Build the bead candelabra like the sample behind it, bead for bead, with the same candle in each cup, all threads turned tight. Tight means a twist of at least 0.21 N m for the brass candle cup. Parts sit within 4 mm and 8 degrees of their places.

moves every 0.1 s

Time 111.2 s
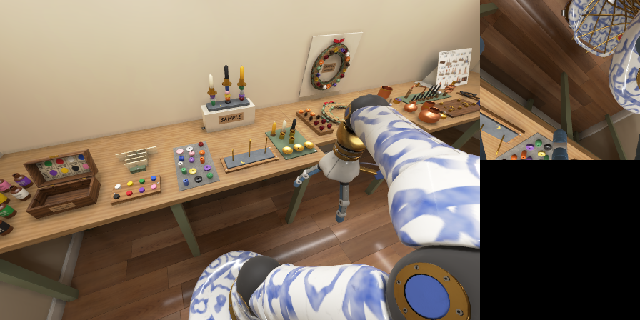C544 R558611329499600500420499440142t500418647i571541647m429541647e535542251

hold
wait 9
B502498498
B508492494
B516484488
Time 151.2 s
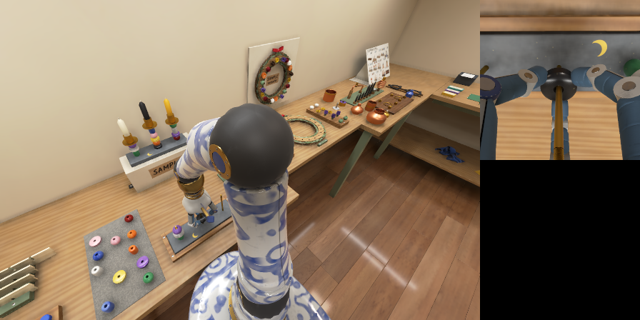C544 R461656334500600499401500488028t500478646i517510646m479512646e499536291

R500506500t499530482i468480474m535477472
Rt499525486i473483481m530480479
R500500500t499522489i478485485m526482483
Rt499522489i478485486
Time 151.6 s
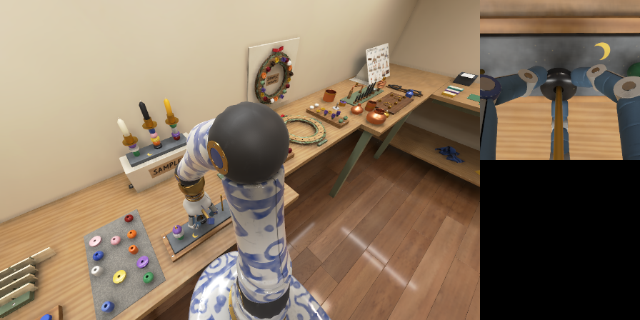C544 R461658334500600500401500488028t500478646i517510645m479512646e498537292

Rt499517492i483488490m520486488
Rt500506498i494496497m507495497
Rt500499500i500501500m500501500
Ri501501500m499501500
Rt500499500i501501500m499501500
Rt500498500i501501500m499500500
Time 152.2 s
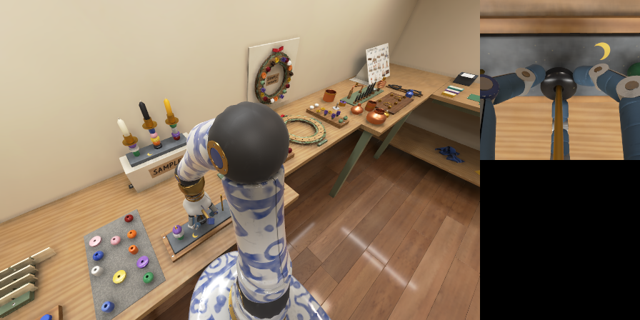C544 R461658334500600500401500488033t500475647i519512646m477514646e498537292

Rt500496500i505503500m497502500
Rt500495500i506503500m496502500
Rm498501500
hold
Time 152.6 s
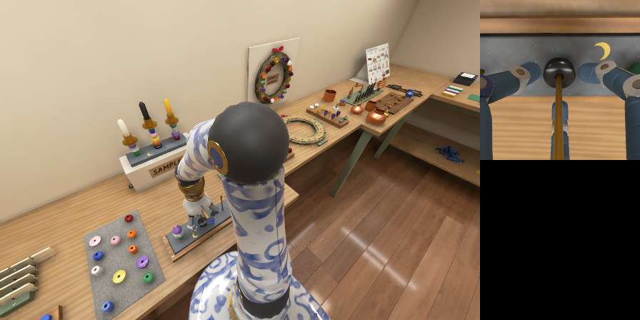C544 R461658334500600500401500488043t500470647i525515646m474515646e498537292

R500499500
R500492500
R500483500i501500500
R501469500
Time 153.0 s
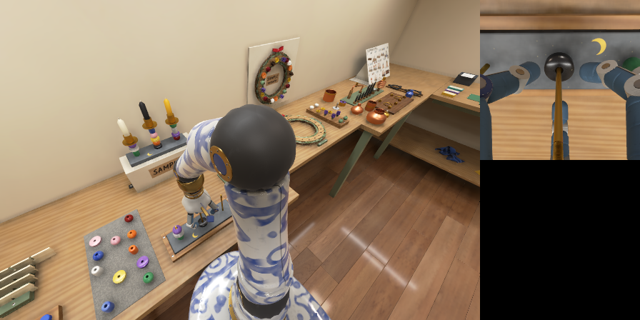C544 R461653334500600500401500488044t500470647i526515646m474515646e499536289

R501457500
R500451500
R496451499t500503500i498499500m502499500
R481466497t500504499i496498499m504498499
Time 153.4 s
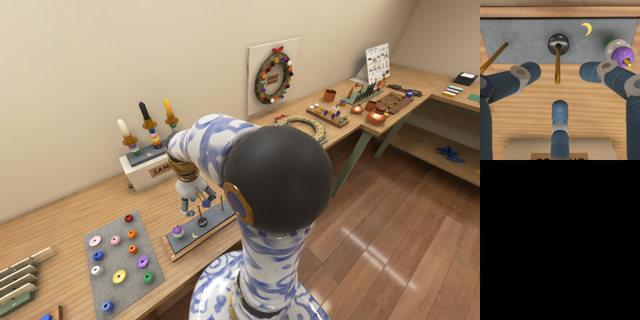C544 R460633334499600500401499488042t500471647i525515646m475514646e504534276

R464484494t500512496i485491494m515491494
R454502493t500501500i499499500m502499500
R452513493t500508497i491494496m510494496
R452518493500500501500t500495502i506504503m493504503
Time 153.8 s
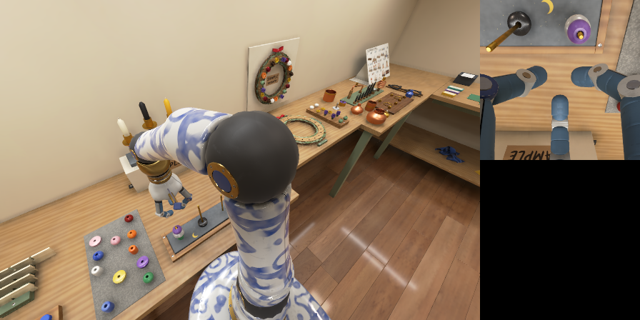C544 R441635331500600500401500488023t500479644i517509643m484509644e499535284

R453520493
R453521492m493504503
R453521492
R453521492e469517529
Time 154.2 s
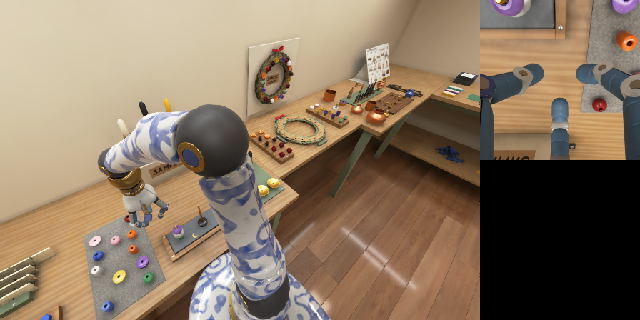C544 R420643328500600500401500488037t500473646i523514646m477513646e487540297

R453521492
R454521493
R456520493
R467515495
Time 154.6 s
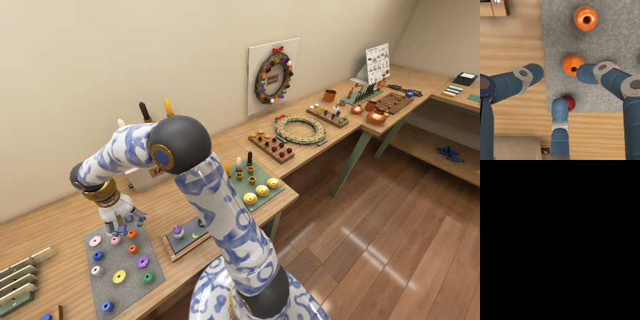C544 R402652325500600500401500488037t500473646i523514646m477513647e472549307

R479510497
R491505499
R497501500
hold
hold
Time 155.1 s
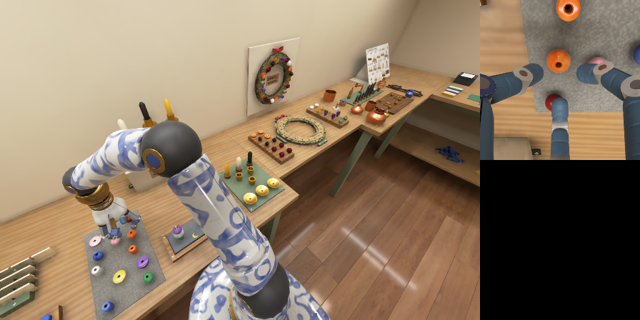C544 R398654324500600500401500488037t500473646i523514646m477513647e467553308

R500507499
R501515499
R500522500
R500525500
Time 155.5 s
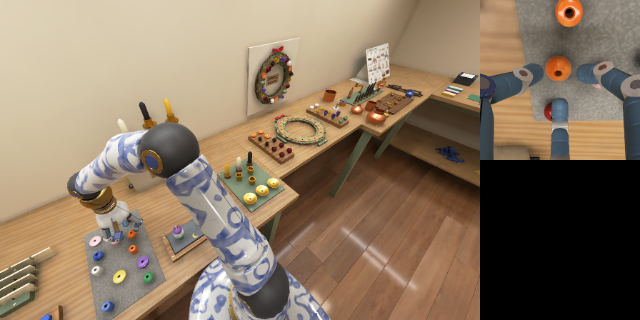C544 R398659324500600500401500488037t500473646i523514646m477513647e465554309

R500522500
R501514500
R501507500
hold
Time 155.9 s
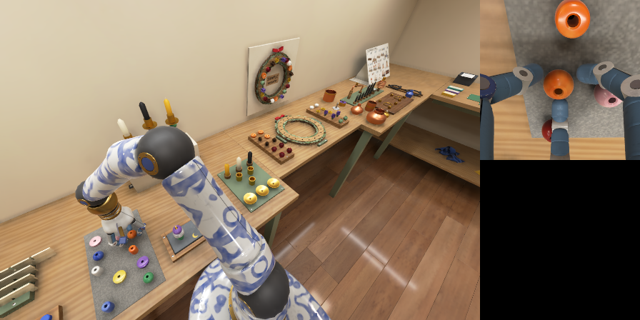C544 R398666324500600500401500488037t500473646i523514646m477513647e463557310

hold
Rt500502500i499499500m502499500
Rt500504500i497498500m504498500
Rt500504500
Rt500504500i496498500m504498500
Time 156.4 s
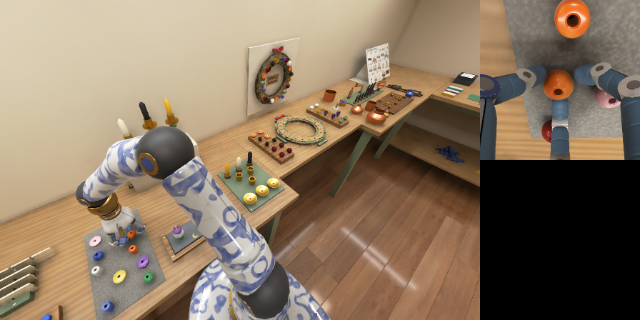C544 R398666324499600500401500488031t500477646i521512646m480512647e463557310

Rt500504500i497498500m504497500
Rt500504500i497498500m504497500
Rt500499500i496498500m499500500
Rt500506498i493496497m508495496
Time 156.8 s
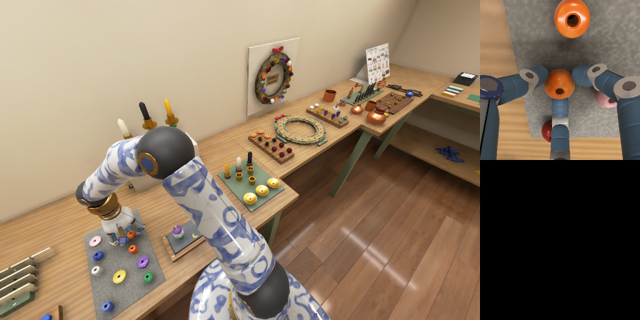C544 R398666324499600500401499488027t500478647i518511647m481511647e463557310

Rt500518491i479488487m523486486
Rt500524487i474485482m529484480
Rt500522488m528484481
Rt500521489i475486484
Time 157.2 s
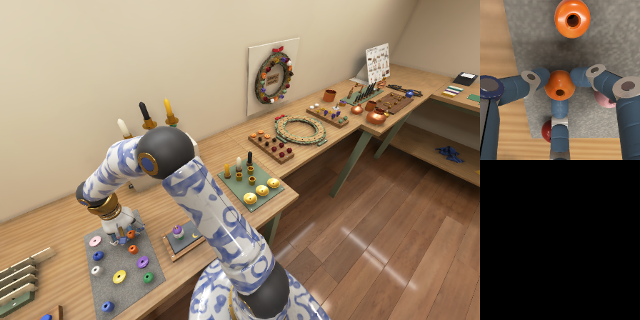C544 R398666324499600500401500488023t500481646i517510646m483510646e463557310

Rm527485482
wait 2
R500491500
R502482500
R513476502
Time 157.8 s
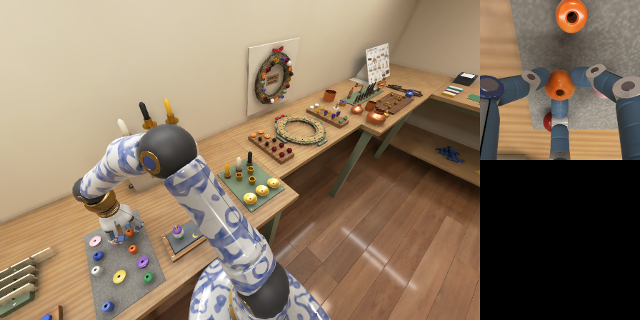C544 R399661324499600500401499488023t500481646i517510646m483510646e465555310

R526473505
R538472506t500522488i473485482m529484480
R545473507t500525486i470483478m532482476
R548474508t500527484i467482475m535481473
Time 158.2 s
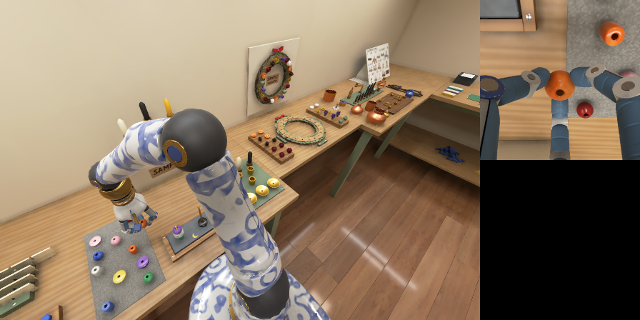C544 R413651326499600500401499488023t500481646i517510646m483510646e479545304

R549474509t500528483i466481473m536480471
R549474508
R549473508
R549474508
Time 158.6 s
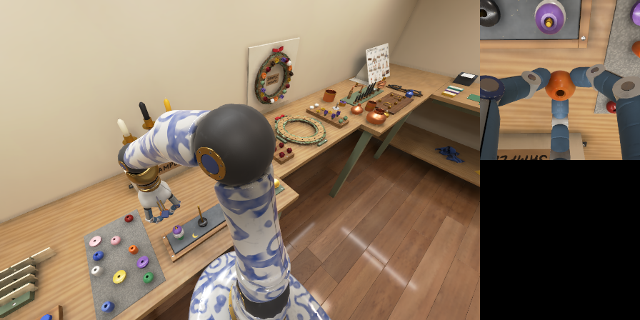C544 R436638330498600500401499488022t500482645i517510645m483510646e494537292

R549474509
R548476508
R546478508
R537483506
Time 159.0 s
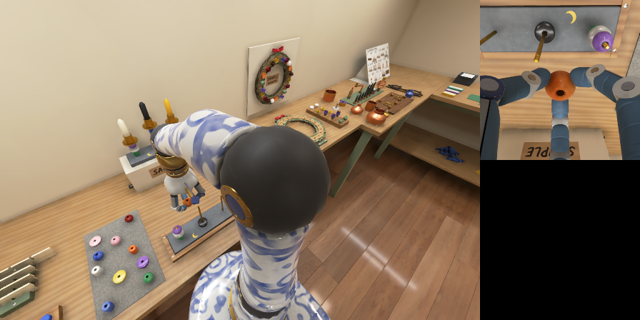C544 R456629333498600500401498488022t500482645i517510645m483510646e503534276

R524490504
R512495503
Rt500525485i468482475m534481474
Rt500520490i474486483m528485482
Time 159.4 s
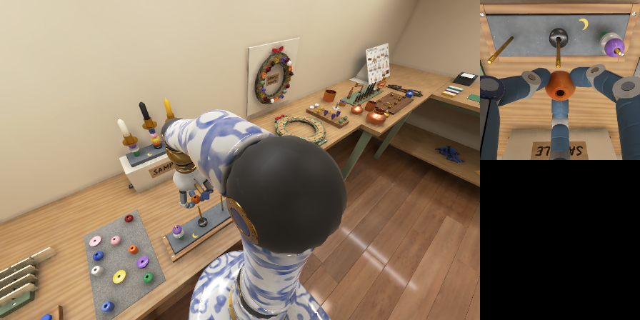C544 R461627334499600500401499488022t500482645i517510645m483510646e505534272

Rt500519490
R500501500
R501507501
R501514502
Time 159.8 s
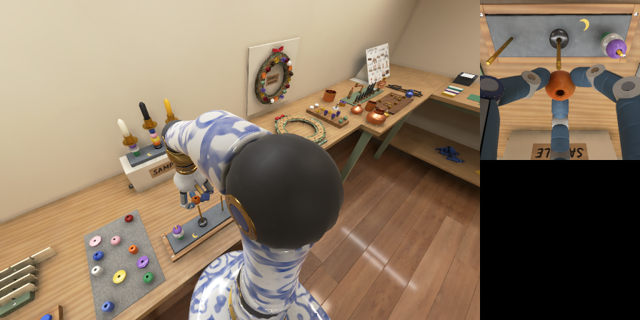C544 R461628334499600500401499488023t500481645i517510646m483510646e505534273

R501516501
R501515500
R500518500i474487483
R500523500
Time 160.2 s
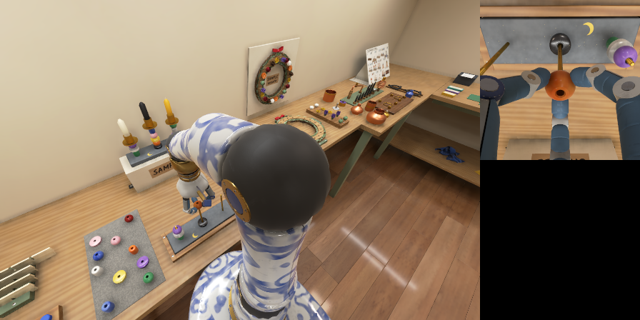C544 R461636335499600500401499488023t500481645i517510646m483510646e504534277

R500529500t500521489i472486481m529484480
R500535500t500519490i474487483m528485482
R500538500
R500535500t500522488i471485479m531483478
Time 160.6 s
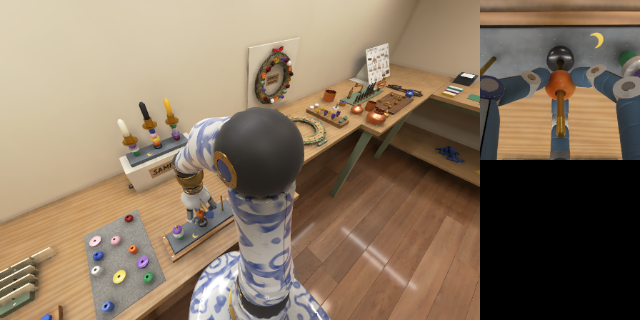C544 R461652334499600500401499488023t500481645i517510646m483510646e501535286

R500526500t500525486i468483476m534482475
R500517500t500528483i465481472m537480470
R500507500t500525485i467483475m535481473
R500502500t500522488i470485479m531483478
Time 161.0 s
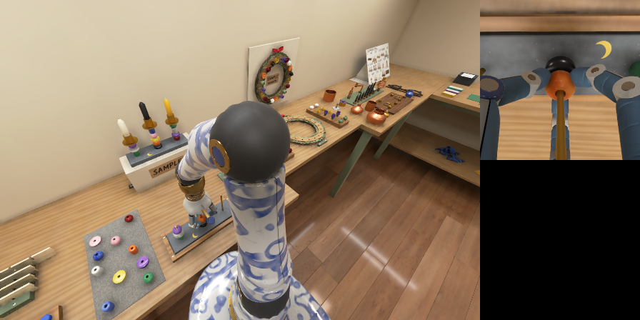C544 R461658334499600500401499488022t500482645i517510645m483510646e499537292

Rt500519490i474487483m528485482
hold
Rt500515493i479490488m522489487
Rt500505498i492496497m508496497
Rt500499500i500500501m499500500
Ri501500500m499500500
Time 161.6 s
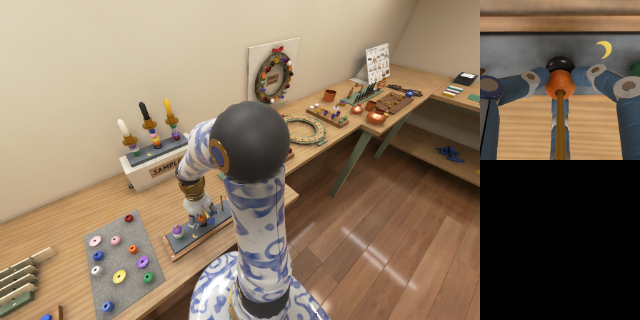C544 R461658335499600500401499488024t500480646i517510646m482510647e499537293

Rt500499499i501501499m499501499
Rt500498499i501501499m499501499
Rt500497500i503502500m497502500
Rt500497500i503502500
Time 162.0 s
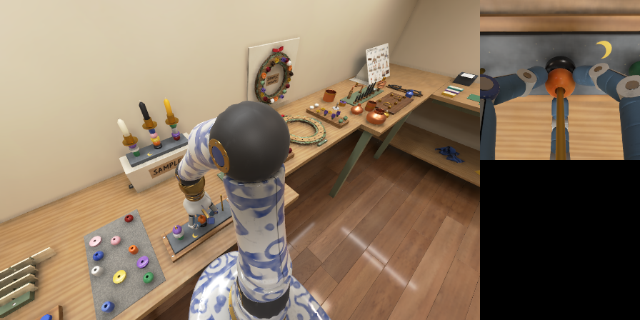C544 R461658335499600500401499488029t500478645i519512646m480512646e499537293

hold
Rt500498501m498501500
R500498500t500498501i501500500
R500492500
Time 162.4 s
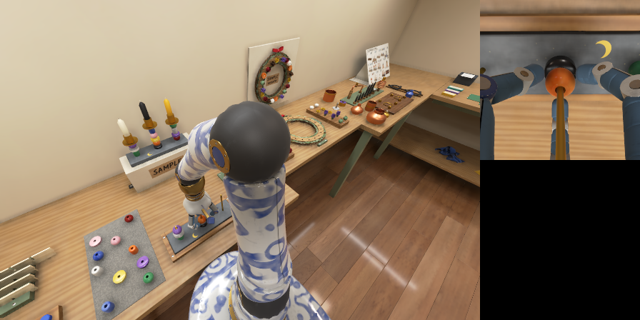C544 R461658335499600500401499488036t500474646i522513646m477513646e499537292

R500483500
R500470500t500499500
R500458500
R500452500i501501500
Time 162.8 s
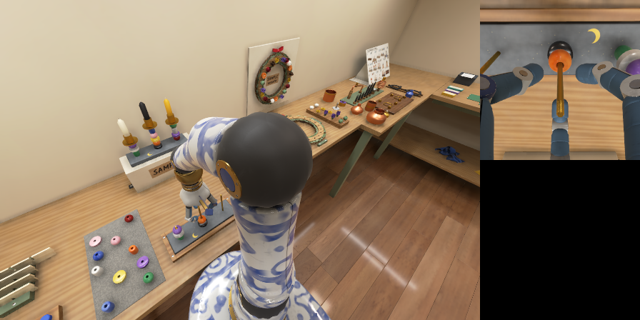C544 R461643335499600500401499488037t500473646i522513646m477513646e502535283

R498452498t500497500i504502500m497502500
R486465489
R472482479
R464500474
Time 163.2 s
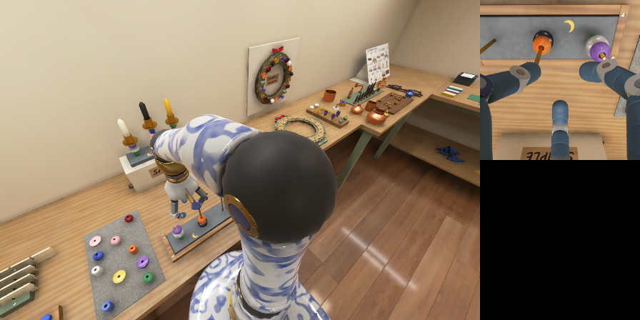C544 R453631329499600501401500488044t500471646i526515646m474515646e504534274

R462512472
R461518472
R461520472
R461520471
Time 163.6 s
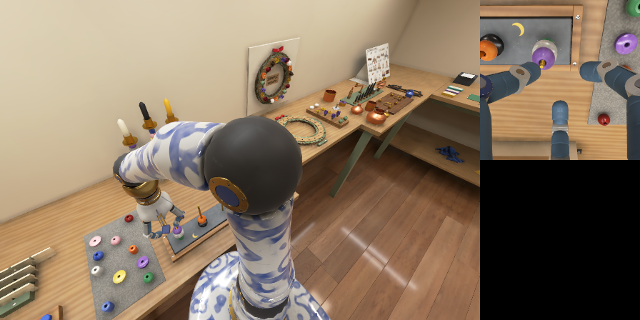C544 R437639317500600500401500488044t500470646i526515646m474515646e499535281

R461519471
R461519471
R462520471
R462520472e470513523
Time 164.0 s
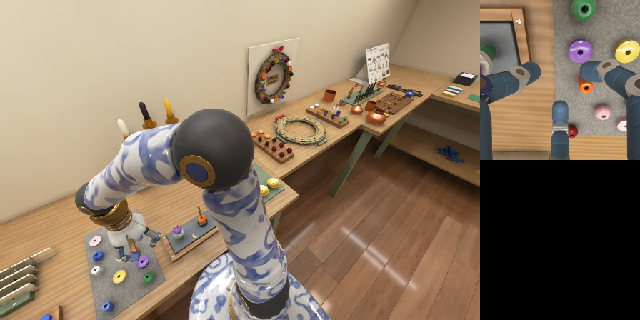C544 R422646306500600500401500488044t500470646i526515646m474515646e488538291

R461520472
R462519472
R465517474
R474513481
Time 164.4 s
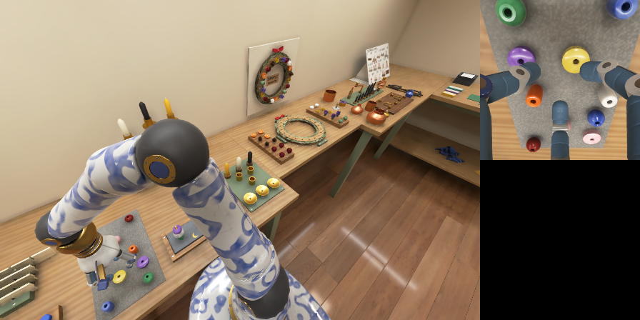C544 R406654294500600500401500488044t500470646i526515646m474515646e473545297

R484509488
R493504494
hold
R500500500
hold
